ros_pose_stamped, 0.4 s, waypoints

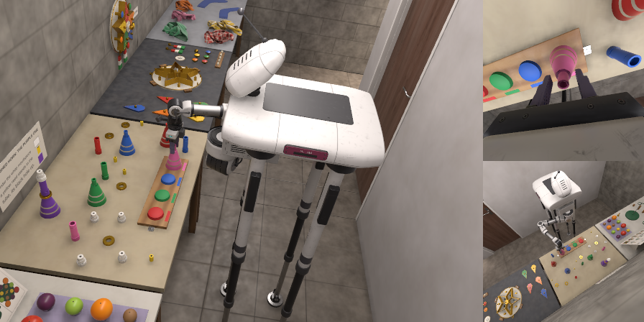R 496 -280 124, 0 0 -100, -9 -100 0, 45. Base. Camera 148 1165 1301, 1 -77 -63, -99 -12 12
pose: {position: {x: 0.4957, y: -0.2803, z: 0.1243}, orientation: {x: -0.999, y: 0.044, z: 0.000, w: 0.001}}
gripper: {position: 0.0454}
base: {forward: 0.0000, left: 0.0000, turn_left: 0.000}

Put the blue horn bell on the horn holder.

pose: {position: {x: 0.5113, y: -0.2849, z: 0.1634}, orientation: {x: -0.999, y: 0.044, z: 0.001, w: 0.002}}
base: {forward: 0.0000, left: -0.0001, turn_left: 0.000}
